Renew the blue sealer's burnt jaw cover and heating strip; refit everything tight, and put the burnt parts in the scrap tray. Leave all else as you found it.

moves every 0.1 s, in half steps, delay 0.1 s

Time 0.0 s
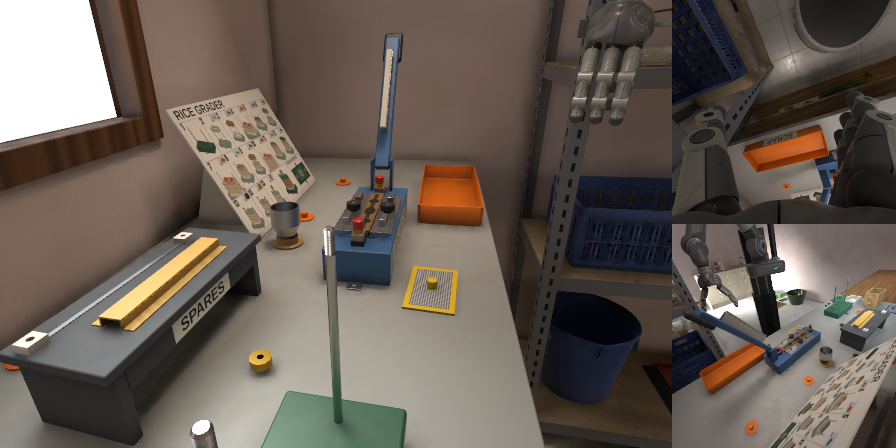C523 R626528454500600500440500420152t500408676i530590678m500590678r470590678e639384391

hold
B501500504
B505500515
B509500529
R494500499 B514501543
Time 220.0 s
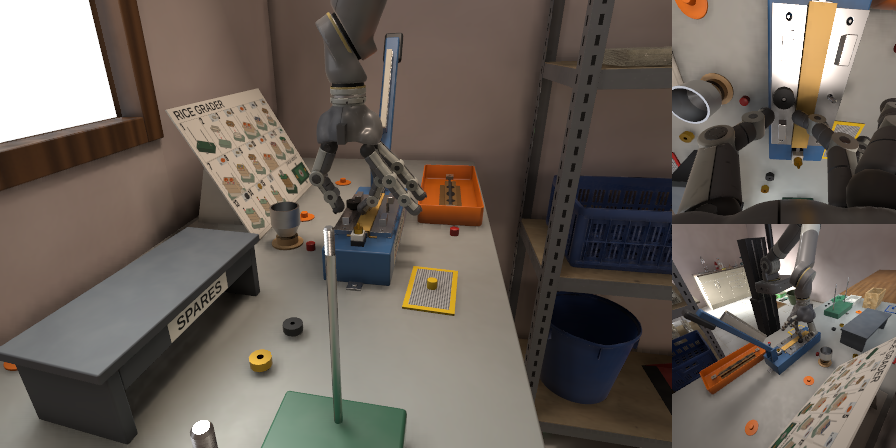C523 R508563428500600500597500477023t500475675i530623659m500521677r470616664e536440351

R497502546r500505496
R511500548t500501500r500506495
R530500545m500501500
R530502541t500507499
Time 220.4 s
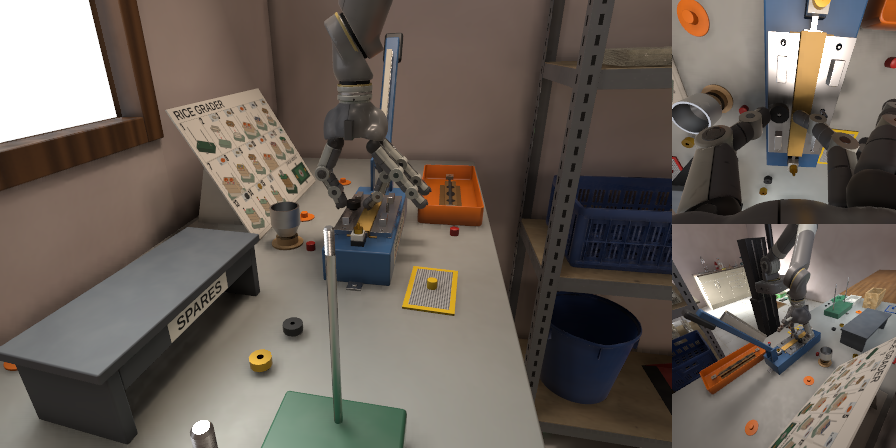C523 R508563436500600500598500478031t500468677i530624657m500522678r470622660e535442357

R485502532t500509499r500502498
R436500519t500506499
R449502490t500501500r500502498
R489500466t500499500r500503497
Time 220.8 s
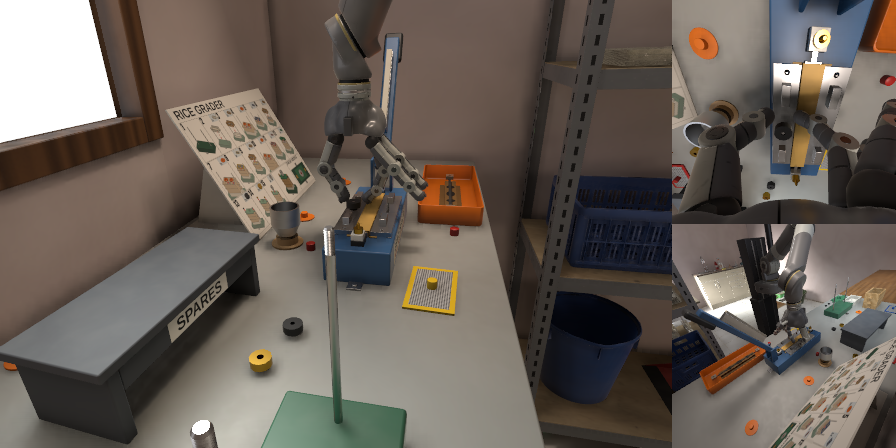C523 R502564442500600499597500477024t500476676i530624657m500523678r470622659e533447360

R504496458
R492498456
R474500458
R472502459m500493498
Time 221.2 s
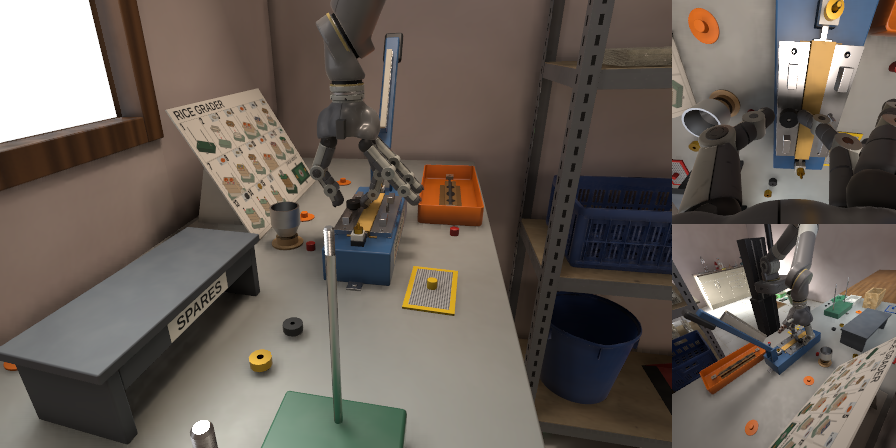C523 R502563434500600500597500477032t500475676i530624657m500530679r470622659e533444354

R515502466m500490498
R564500479i500500499m500493498
R551498508m500499500
R511500534i500501499m500502501
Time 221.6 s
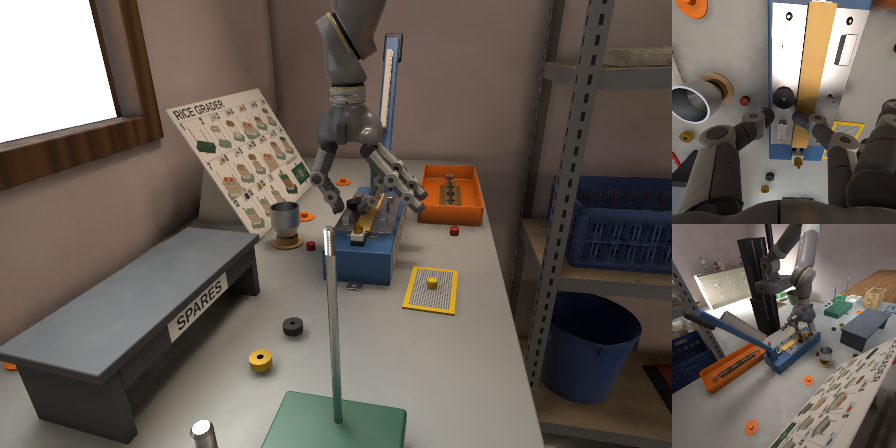C523 R506563428500600500597500478023t500475676i530624658m500521677r470622659e535440350

R497502546
R511500550
R529500547m500501500
R530502541t500507498
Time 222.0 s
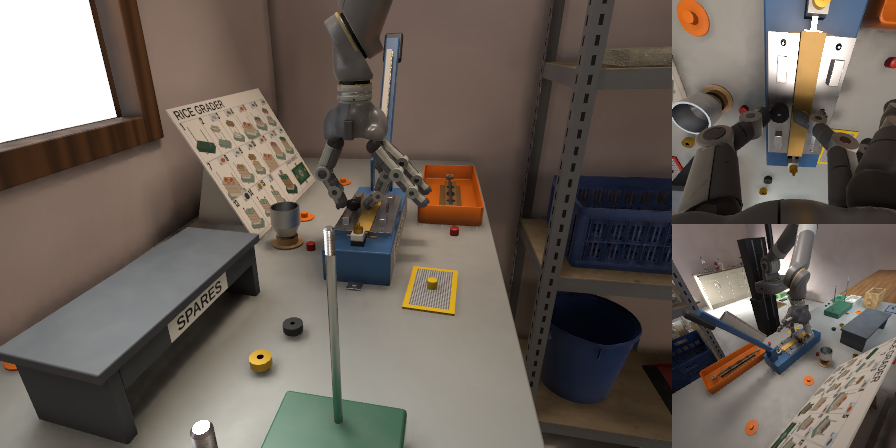C523 R508563436500600500598500478031t500468677i530625657m500523678r470622659e535442358

R483502532t500509498
R435500518t500505499
R449502488t500501500
R491500464t500499500
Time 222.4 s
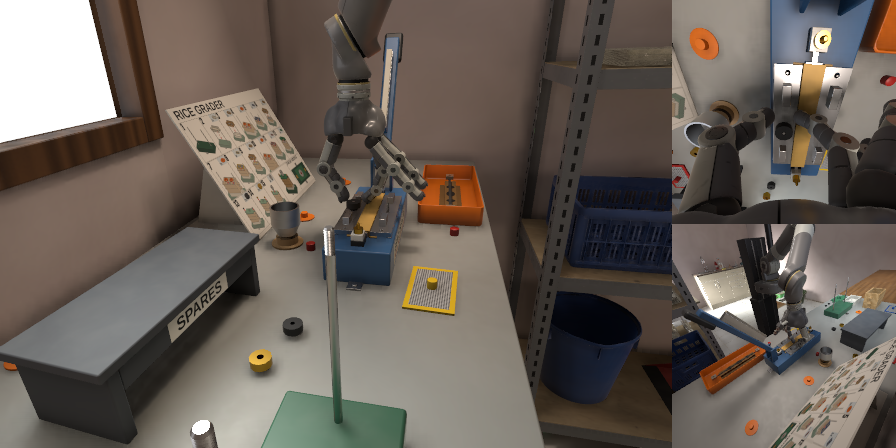C523 R504563442500600499597500477024t500476676i530625657m500523678r470622659e534447361

R506496458
R492498458
R474500460m500496499
R472502459m500493498
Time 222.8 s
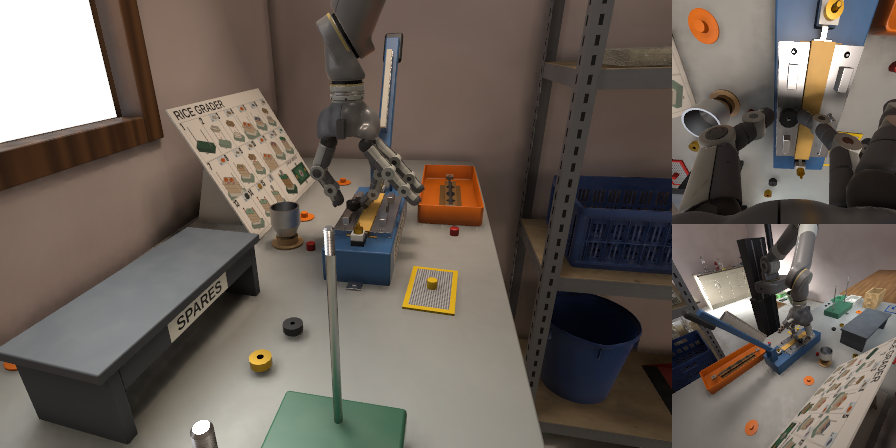C523 R502563434500600500597500477032t500475676i530625657m500530679r470622659e533444354

R516502464m500490498
R564500479m500492498
R551498510m500499500
R509500532
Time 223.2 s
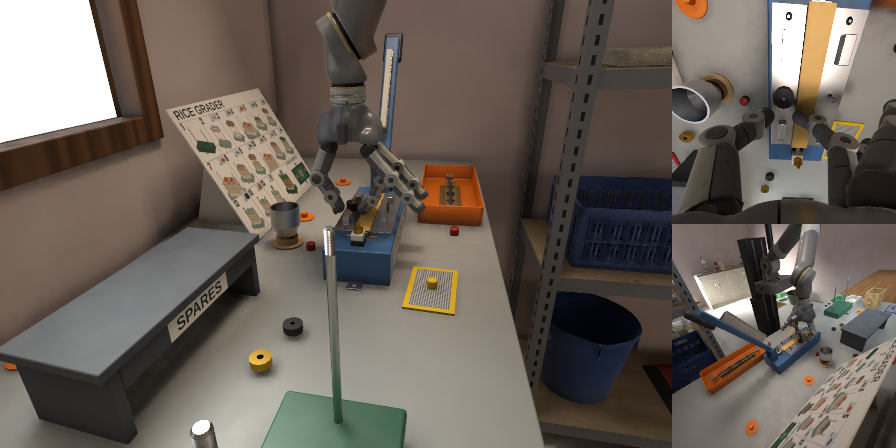C523 R508563428500600500597500477023t500474676i530625657m500521677r470622659e536440351

R495502532m500502501
R505500523
R508500511m500501500
Rt500505499
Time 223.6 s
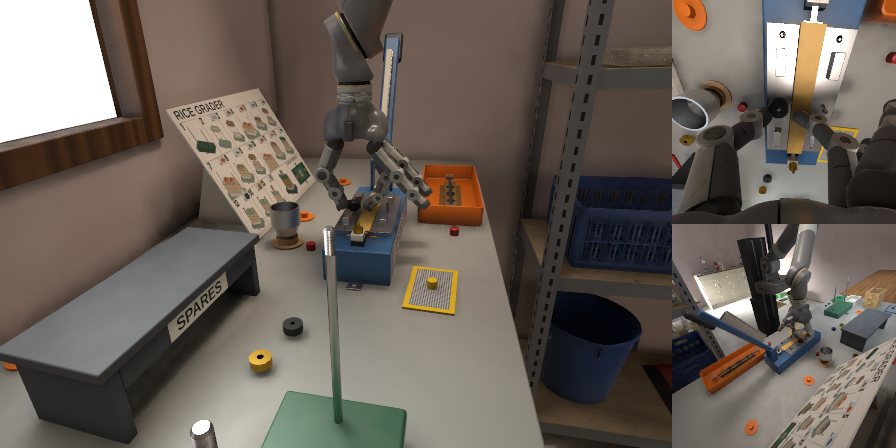C523 R507563432499600500598500478029t500470677i530625657m500523678r470622659e535441354

R505502505t500507499
R506502503t500508498
hold
R507502505t500509498
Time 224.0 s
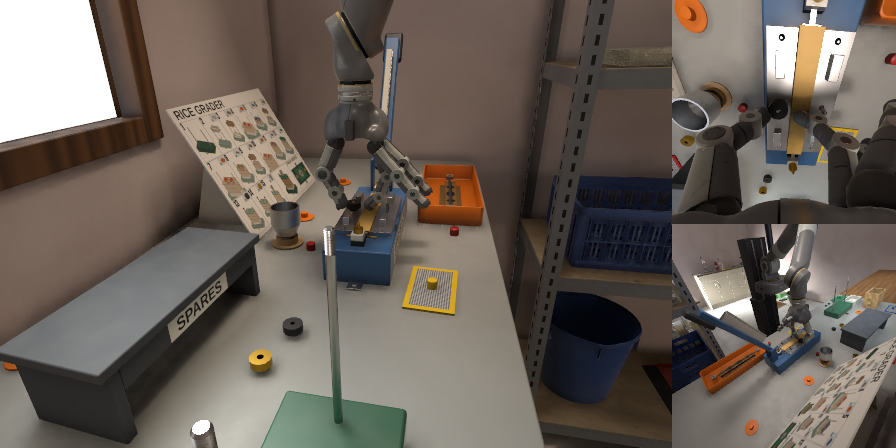C523 R507563432499600500598500478030t500470677i530625657m500523678r470622659e535441354

R509502518t500510498
R516502531t500511497
R528502541
R532502541t500513497
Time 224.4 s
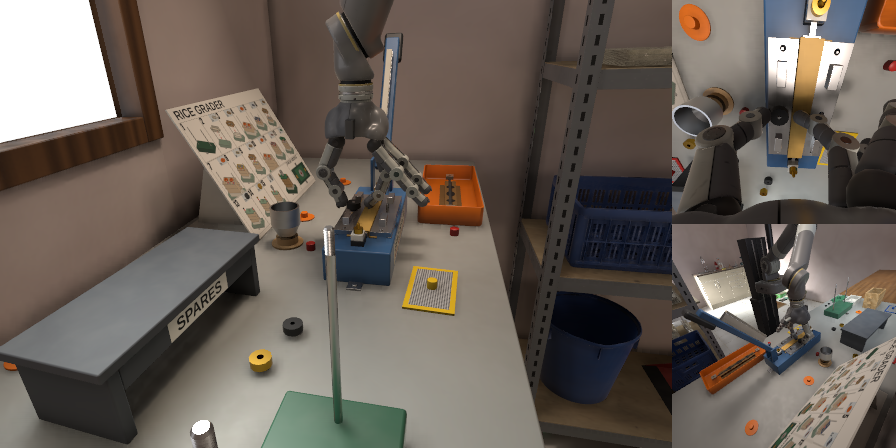C523 R507563436499600500598501478030t500470677i530625657m500523678r470622659e535442356

R487502530t500513497
R437500517t500507498
R449502490t500497501
R491500468t500493501
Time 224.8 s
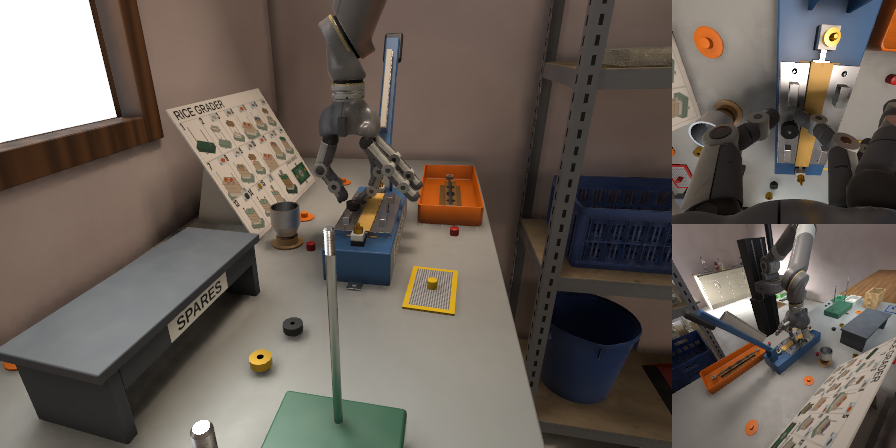C523 R502564441501600499597499477018t500481674i530625657m500523678r470622659e533447360

R506496460t500493502
R490498456
R472500457
R472502459m500493498
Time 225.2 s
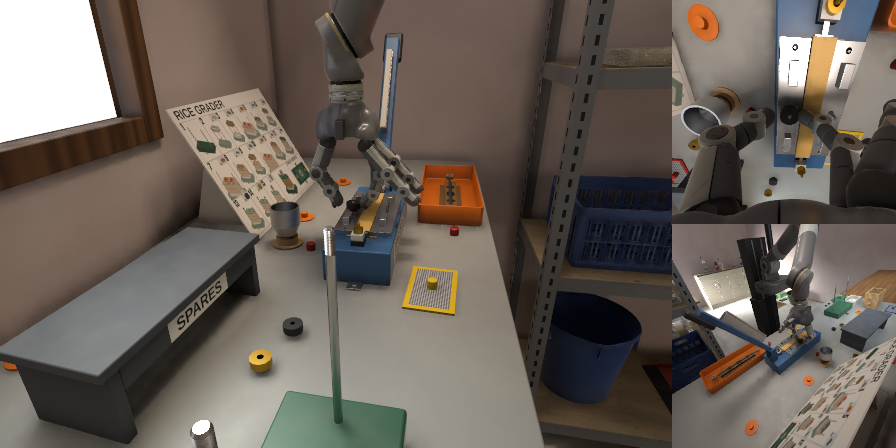C523 R501563433500600500597500477033t500475676i530625657m500531679r470622659e533444354

R517502466m500490498
R564500479m500492499
R551498508m500499500
R511500534
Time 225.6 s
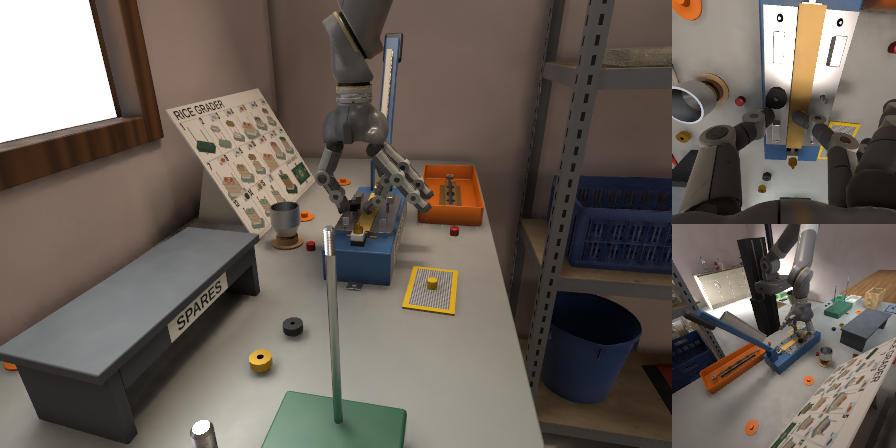C523 R508563428499600500597501478024t500474676i530625657m500521678r470622659e536440351

R497502546
R511500550
R529500547t500504499
R530502541t500507498m500501500
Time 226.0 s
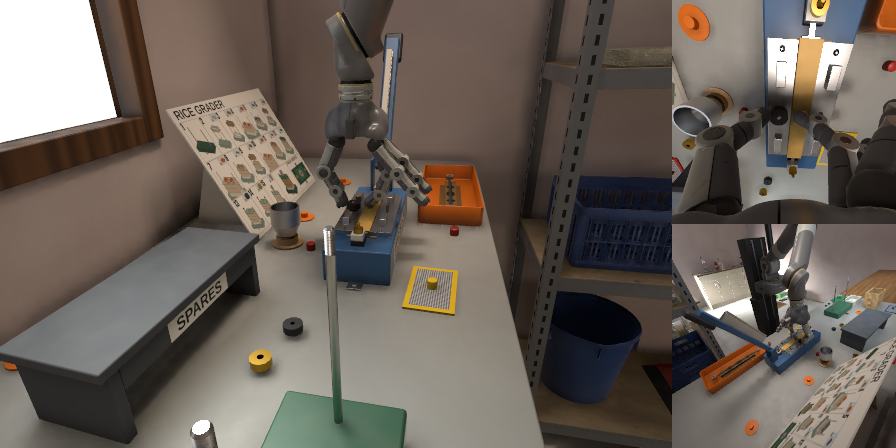C523 R508563436500600500598500478031t500469677i530625657m500523678r470622659e535442356

R483502530t500508497
R435500518t500505498
R449502490t500501500
R491500466t500499501
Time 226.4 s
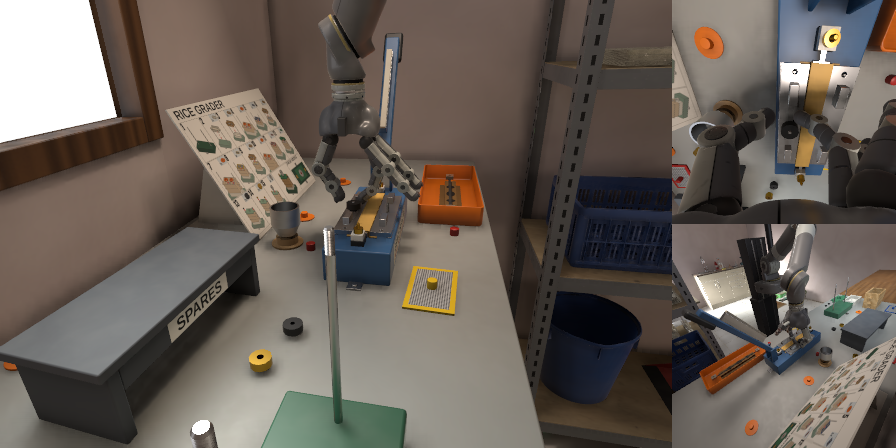C523 R502564441501600500597499477024t500476675i530625657m500523678r470622659e533447360

R506496460
R492498458
R474500458m500496499
R472502459m500492499
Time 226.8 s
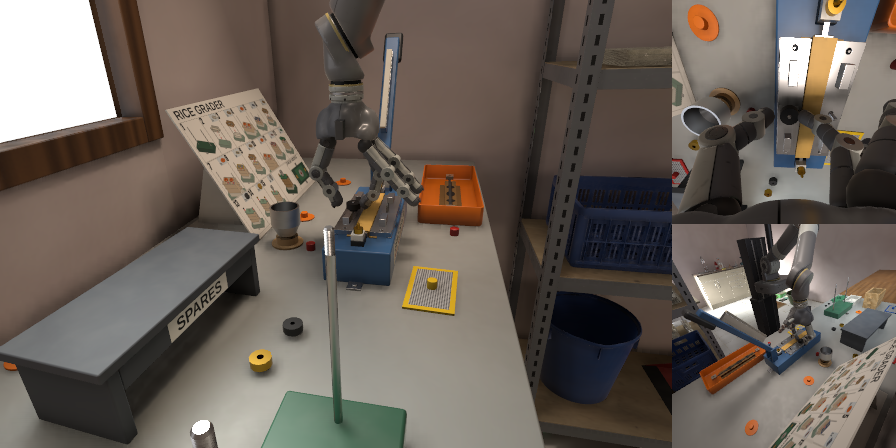C523 R501563433500600500597500477033t500475676i530625657m500531679r470622659e533444354

R516502464m500489498
R564500479
R551498508m500499500
R511500534m500503501
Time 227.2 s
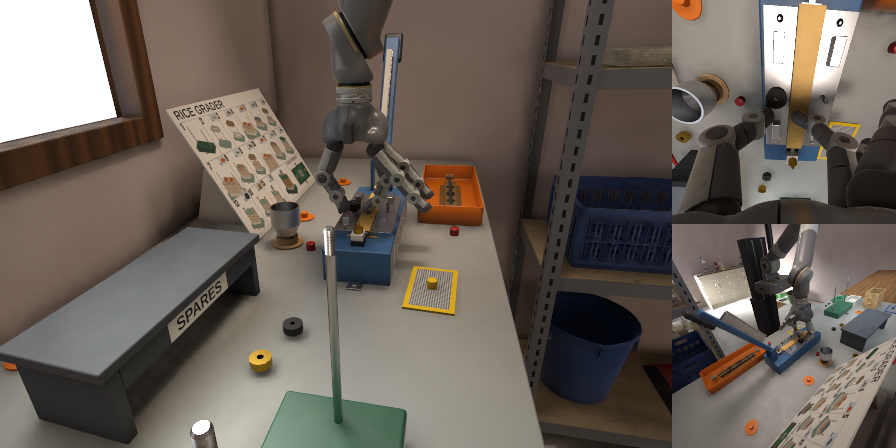C523 R508563428499600500597501478023t500474676i530625657m500521677r470622659e536440351

R497502546
R511500550
R531500549
R533502549t500506498
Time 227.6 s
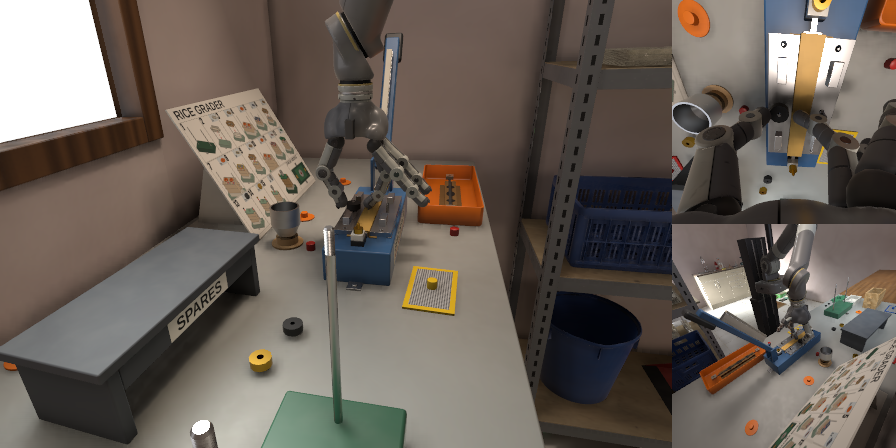C523 R509563437500600500598500478031t500468677i530625657m500523678r470622659e535442357

R484504536t500509498
R435502516t500505499
R449502488t500501500
R489500466t500499500
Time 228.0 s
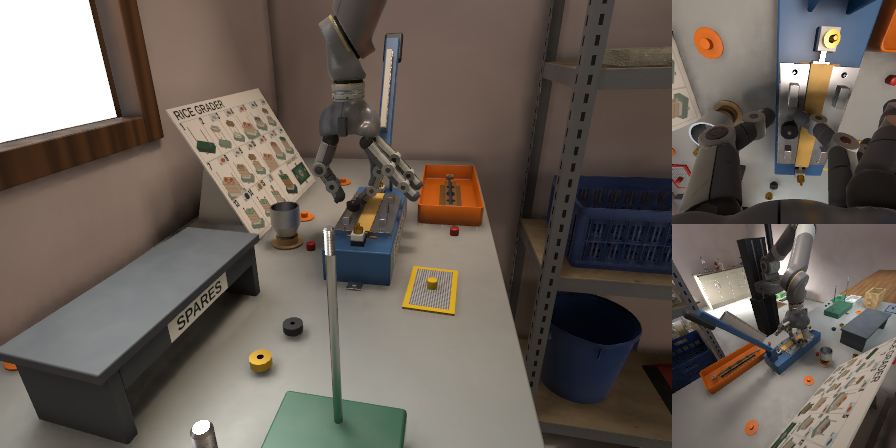C523 R502564441501600499597499477024t500476676i530625657m500523678r470622659e533447360

R504496460
R493498454
R472500445m500502500
R467502438
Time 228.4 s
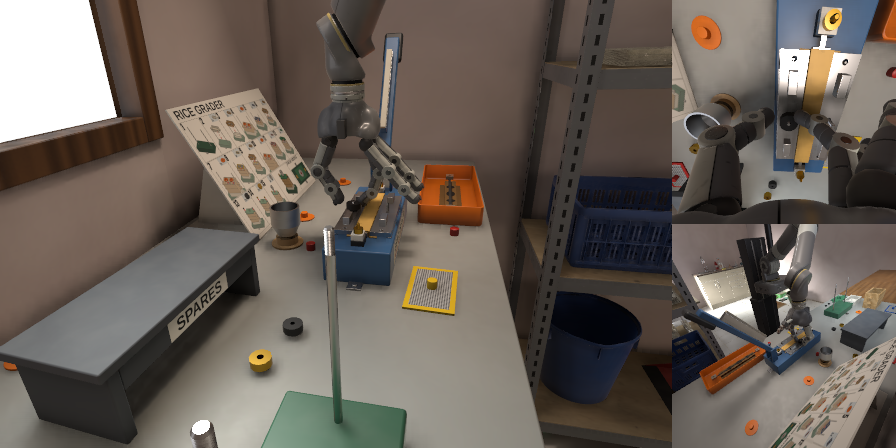C523 R502563435500600500597500478033t500475676i530625657m500531680r470622659e533444355

R508502449m500492498
R560504477m500493498
R553498512m500498500
R513498536
